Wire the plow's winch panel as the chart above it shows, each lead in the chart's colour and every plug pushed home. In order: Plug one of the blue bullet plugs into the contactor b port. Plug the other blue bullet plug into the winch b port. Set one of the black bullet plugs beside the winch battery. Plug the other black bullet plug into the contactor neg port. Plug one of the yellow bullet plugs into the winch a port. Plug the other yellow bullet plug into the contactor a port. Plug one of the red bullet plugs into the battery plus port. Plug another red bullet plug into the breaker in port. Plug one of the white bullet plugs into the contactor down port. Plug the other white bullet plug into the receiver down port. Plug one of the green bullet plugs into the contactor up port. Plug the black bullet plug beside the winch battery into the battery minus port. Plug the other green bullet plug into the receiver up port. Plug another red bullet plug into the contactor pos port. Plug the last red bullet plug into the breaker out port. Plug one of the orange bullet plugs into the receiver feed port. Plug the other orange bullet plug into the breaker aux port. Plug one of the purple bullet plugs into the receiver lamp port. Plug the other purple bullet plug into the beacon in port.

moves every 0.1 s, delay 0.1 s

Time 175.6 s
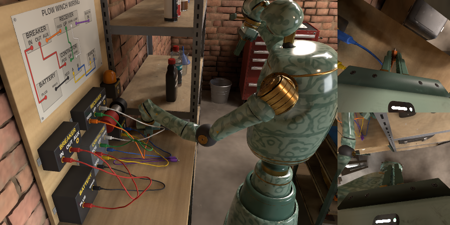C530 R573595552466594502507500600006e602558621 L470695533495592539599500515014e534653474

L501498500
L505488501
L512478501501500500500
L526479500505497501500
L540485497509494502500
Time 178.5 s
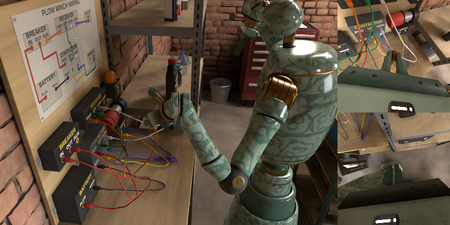C530 R573595552466594502507500600006e602558621 L470629466444565552568500573014e540646409

L468482480499487497500e480477498
L470490477499484496500e484480499
L471497474498482496500e488485500
L470501471497482496500e489487502
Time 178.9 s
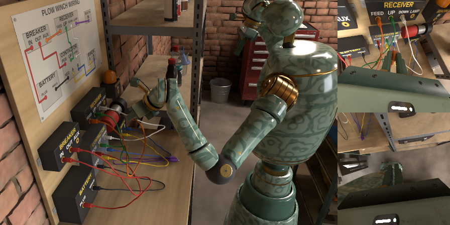C530 R573595552466594502507500600006e602558621 L456623456438569537549498587014e533637408

L470504470497482495500e489488505
L470506470497482495500e488489507
L470508472497483496500e487491510
L470510475498484496500e487493513
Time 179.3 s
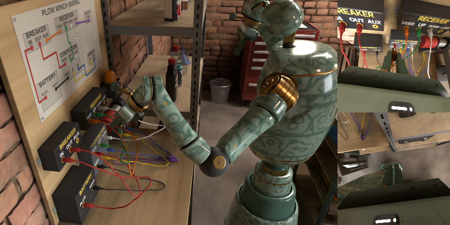C530 R573595552466594502507500600006e602558621 L444625444436575519527498596014e527632411

L471512482498490498500
L473515489
L475516493
L479515497
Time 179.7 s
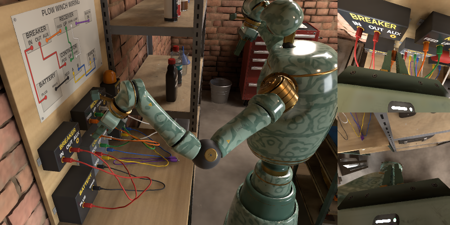C530 R573595552466594502507500600006e602558621 L431630436437577510515500599014e523629416

L488510499
hold
hold
hold
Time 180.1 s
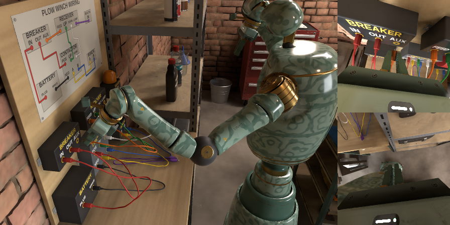C530 R573595552466594502507500600006e602558621 L427633435436576510515500599014e522629418

hold
hold
L495499502
L491499502501500501500
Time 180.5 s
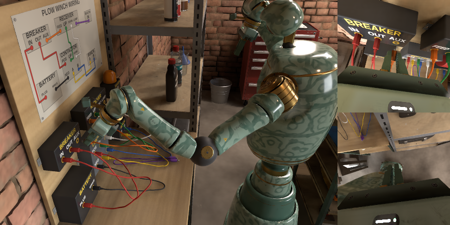C530 R573595552466594502507500600006e602558621 L426633436436577510516500599014e521629419

L490499502
L492499501500500501500
L493499501
L492499502
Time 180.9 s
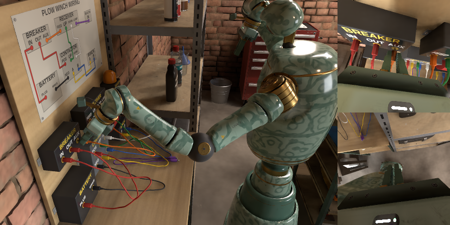C530 R573595552466594502507500600006e602558621 L422633436436576510515500599014e519627421

L491500502
L490500502
L492500501
L493500501
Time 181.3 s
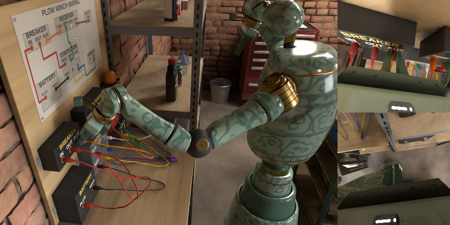C530 R574595552465594502507500600006e602558621 L421633437437577510516500599013e518626423

hold
hold
L497500501
L501500500
hold
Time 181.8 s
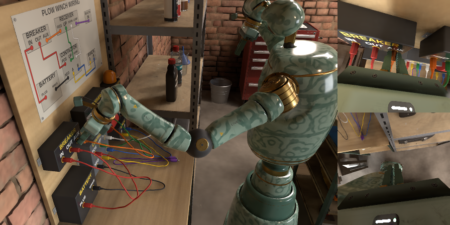C530 R573595552466594502507500600006e602558621 L421633437436576510515500599013e519627422

L501500501500500501510
hold
hold
hold
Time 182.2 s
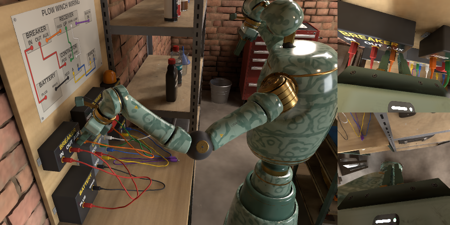C530 R573595552466594502507500600006e602558621 L421633437435576510515500599023e519627422

hold
hold
hold
hold
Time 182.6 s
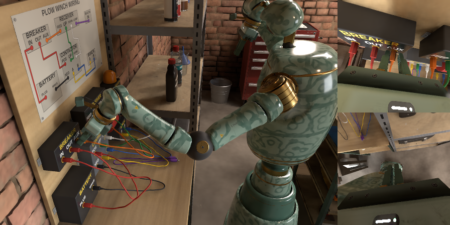C530 R573595552466594502507500600006e602558621 L421633437435576510515500599023e519627422

L510491498500500499522
L521484497
L527482502500502499500
L529481511500505499500
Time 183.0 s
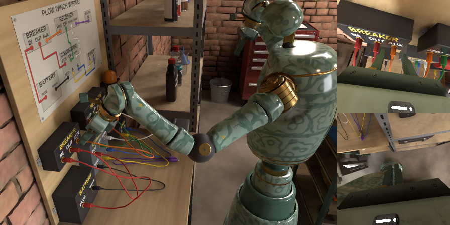C530 R573595552466594502507500600006e602558621 L428628437436576511516500599045e521628418

L530483527501511501500
L529486540502515504500
L529489548502518504500e504511502
L527491551502519504500e501510507
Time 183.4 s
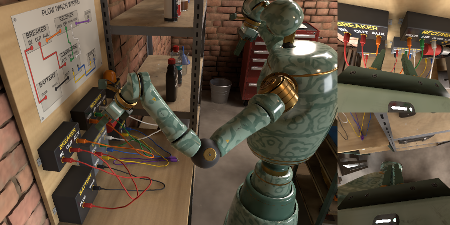C530 R573595552466594502507500600006e602558621 L441621452436573525536499593045e524631416

L523495548501518502500e498506510
L519498547500519500500e495502513
L517500547499520499500e492500516
L515502547499520499500e491500519
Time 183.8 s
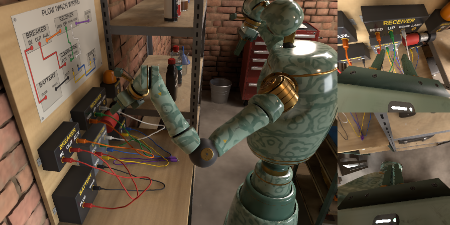C530 R573595552466594502507500600006e602558621 L450620473445572542560500580045e522633422

L515502546499519499500e491500521
L515502546499519499500e491499523
L515503546499519499500e491498525
L515502545499519499500e491497526
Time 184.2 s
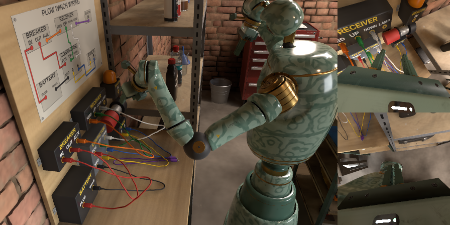C530 R573595552466594502507500600006e602558621 L456621494460574555581501559045e518633432

L515502545499519499500e491497527
L515502544499518499500e492496528
L516504541499519499500e494497528
L517506537499519499500e497498525
